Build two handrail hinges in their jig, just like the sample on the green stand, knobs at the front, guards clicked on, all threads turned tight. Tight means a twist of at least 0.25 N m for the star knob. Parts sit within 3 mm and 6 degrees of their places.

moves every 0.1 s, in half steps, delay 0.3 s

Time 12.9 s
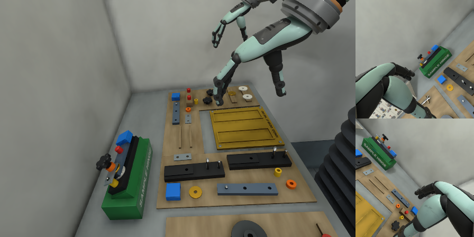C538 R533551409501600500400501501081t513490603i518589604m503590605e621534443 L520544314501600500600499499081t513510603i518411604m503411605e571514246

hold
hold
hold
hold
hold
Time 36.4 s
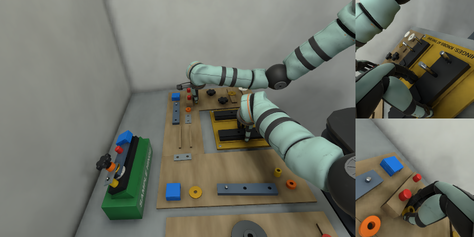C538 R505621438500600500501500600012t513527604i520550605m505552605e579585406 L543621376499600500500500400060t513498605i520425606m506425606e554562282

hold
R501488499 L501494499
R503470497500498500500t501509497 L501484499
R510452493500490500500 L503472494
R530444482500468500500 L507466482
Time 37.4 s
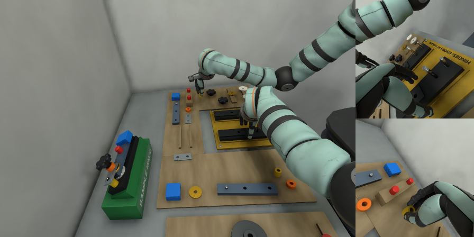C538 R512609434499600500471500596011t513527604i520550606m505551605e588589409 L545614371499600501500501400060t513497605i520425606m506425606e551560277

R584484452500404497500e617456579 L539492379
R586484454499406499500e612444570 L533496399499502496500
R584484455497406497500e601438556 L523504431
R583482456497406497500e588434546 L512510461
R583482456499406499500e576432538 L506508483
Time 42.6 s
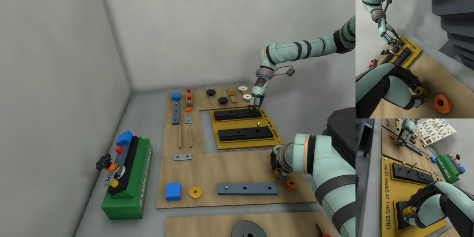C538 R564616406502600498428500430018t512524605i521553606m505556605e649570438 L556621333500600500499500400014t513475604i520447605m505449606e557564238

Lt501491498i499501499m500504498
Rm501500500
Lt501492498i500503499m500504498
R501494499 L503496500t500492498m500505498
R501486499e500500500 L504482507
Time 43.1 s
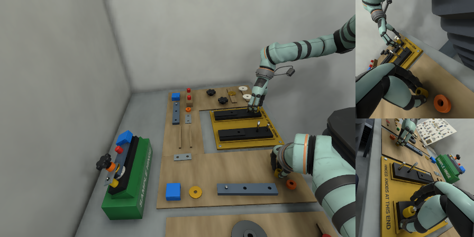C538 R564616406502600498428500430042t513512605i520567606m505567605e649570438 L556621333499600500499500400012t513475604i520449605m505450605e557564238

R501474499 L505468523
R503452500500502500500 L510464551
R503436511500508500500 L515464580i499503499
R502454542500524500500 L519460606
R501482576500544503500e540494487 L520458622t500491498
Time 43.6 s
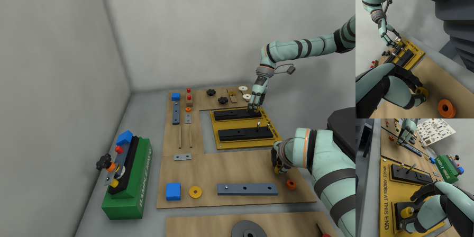C538 R564613406502600498428500430043t513512605i520567606m506567605e649569438 L557617336499600500499500400011t513474604i520450605m506451605e555563240

R502506603500560503500e546512470 L522458618t500490497i499504499m499505498
R503518619503570500500e537520467 L521464602501498499500t500489497m499506498
R502524626504574501500 L514482572
R502526623504574501500 L509502541i499505498
R501522610506568500500 L504504516
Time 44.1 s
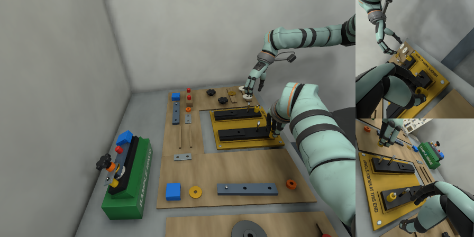C538 R564605421501600497411499455043t513512605i520567606m506567605e656564438 L562608364500600499499499400011t513474604i520449605m506451605e550560268

R501518593506558500500e489528483 L500500503
R502518565503540500500e488528484
R502520537503522500500
R501512516503510500500 L503498497
hold
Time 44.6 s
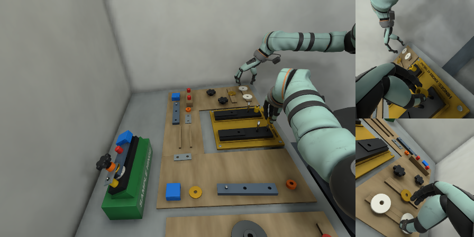C538 R564612453500600499401500517043t513512605i520567606m506567605e658570432 L564606375501600500500500400011t513473604i520450605m505451606e552560279

hold
hold
R503500497t500495500i500505500m500506500
R501506499t500493500i500507500m500507500 L501500496500500503500
R501508499 L501502496
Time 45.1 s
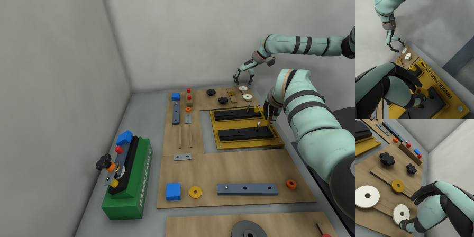C538 R564615458500600500404500527043t513512605i520567606m506567605e657573431 L564607375500600500500500400011t513473604i520450605m505451606e552560279

R501510499 L501504499500500500500
R501516499 L499506501
R500520497 L500506503
R501518499 L501506501
R503512497 L503502497
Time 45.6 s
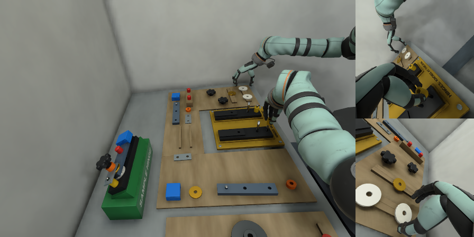C538 R564617458500600500404500527055t513505605i520573606m506573605e657574430 L564608375500600500500500400011t513473604i520450605m505451606e552560279

hold
R501498499 L501498496
hold
L501498499
hold
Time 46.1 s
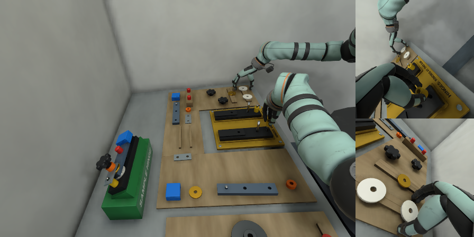C538 R564622458500600500404500527056t513505605i520573606m506573605e656576428 L563609376500600500500500400011t513473604i520450605m505451606e553561280

L501506499
L503516497
L503520497t499490497m500506497
L503520497
L501514499
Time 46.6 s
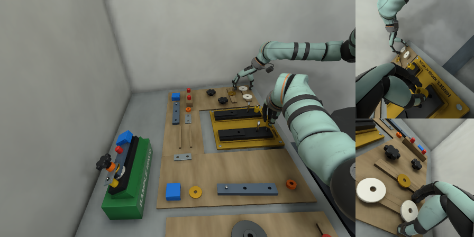C538 R564622458500600500404500527056t513505605i520573606m506573605e656576428 L563610376500600500500500400011t513473604i520450605m505451606e553562280

L501508499
hold
hold
hold
Rt500505500i500496500m500495500 Lt500495499i500502500m500503499
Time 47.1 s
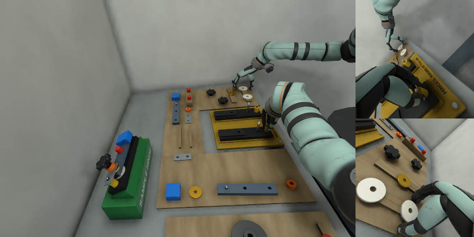C538 R564622458500600500404500527056t513505605i520573606m506573605e656576428 L563615375500600500500500400011t512474604i520450605m506451605e555564280

Lt501500500i500501500m500501500
Rt500505500m500495500 Lt500501500i500499500m500499500
Rt500504500i500496500m500495500 Lt500501500i500498500m500498500
Rt500504500i500496500m500495500 Lt500502500i500497500m500498500
Rt500504500i500496500m500495500 Lt500502500i500497500m500497500
Rt500504500i500495500m500495500 Lt500508500i500492500m500490500
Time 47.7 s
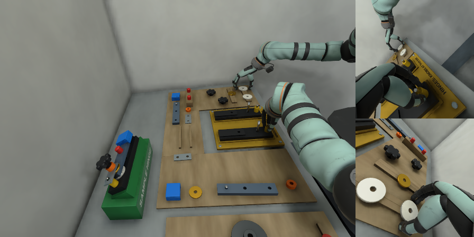C538 R564622458500600500404500527048t513509605i520570606m506569605e656576428 L563615375500600500500500400013t513475605i520449605m506450606e555564280

Rt500504500i500495500m500495500 Lt500512500i500487500m500486500
Rt500499500i500494500m499500500 Lt500510500
Rt500500499i500499500m500499500
Rt500505499i500498499m500497499 Lt500502500
Rt500509499m500496499 Lm500499499
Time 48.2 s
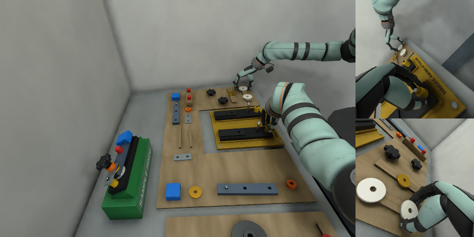C538 R564622458500600500404500527038t513513605i520564606m506563606e656576428 L563615375500600500500500400030t513482605i520440605m506440606e555564280

Rt500506499m500497499
Rt500506500i500498500
R502486493500498500500 L501492499
R500468483500492500500 L501484499
R498460463500478500500 L501464496
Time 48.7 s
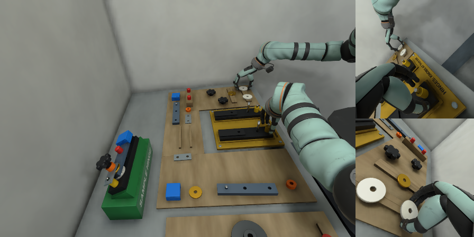C538 R564622458500600500404500527037t513513604i520563605m505562605e656576428 L563615375500600500500500400042t512488605i520434605m506434605e555564280

R497462436500460500500e507476519 L501442496
R492464408500442500500t501506499i499497499e501472524 L490440481
R488460384500428500500t501507499m500496499e489468532 L474458453500502500500
R488456372499420499500i499496499e474468539 L459484426
R488456367499416499500e455470543 L445506406500504500500
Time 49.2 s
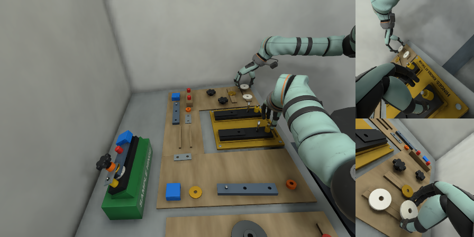C538 R564615450500600501401500510037t513513605i520563605m506563605e658572432 L563608375500600500500500400042t512488605i520434605m506434605e553561279

R487456365497414500500e435472545 L438518396
R488456367497414500500e417476544 L438524393499504499500
R490456368497416500500e396482539 L440524391499504499500
R490454368497416500500e375488529 L438524393500504500500
R488460372499420499500e360498513 L442522400
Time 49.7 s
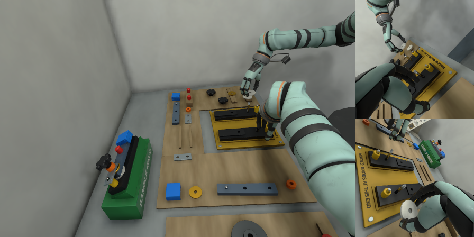C538 R560605416500600501419501441037t513513604i520562605m506562605e649564442 L551606355499600500497500400042t512488605i520434605m506433605e549557259

R488468381499424499500e357508493 L449516413500502500500
R493494407499440499500 L464518434
R498528446499466501500 L480520459
R502546479499486501500 L493516481
R503546494 L500504494
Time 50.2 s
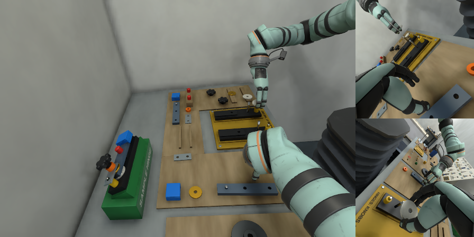C538 R556595382500600501482501402037t513513604i520562605m506562605e615561448 L534612328500600501494501400042t512488605i520434605m506433605e553556236

R501532499 L503498500
R501514499
hold
R501496499500500500500
hold
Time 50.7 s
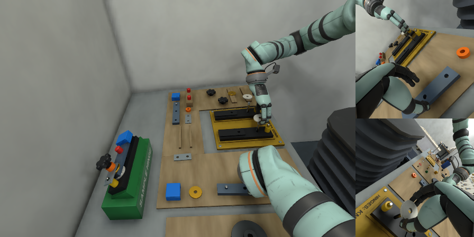C538 R555605375500600501498501400037t513513604i520562605m506562605e610569442 L531616322500600500494500400042t512488605i520434605m506433605e555557233

hold
hold
hold
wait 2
R503498500499500504500 L501506501500502500500
R504500501497500508500 L501516501
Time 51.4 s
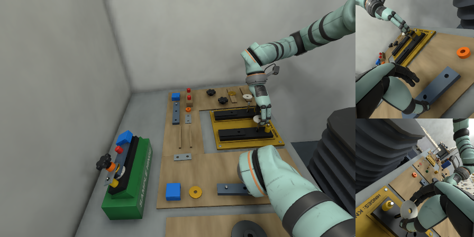C538 R555606375500600501498501400037t513513604i520562605m506562605e610569442 L531616322500600500494500400042t512488605i520434605m506433605e555557233

R503502500498500507500 L501522499
R501502499 L501524499
R499504496 L501518499
R497506494 L501512499
R500506497 L501506499
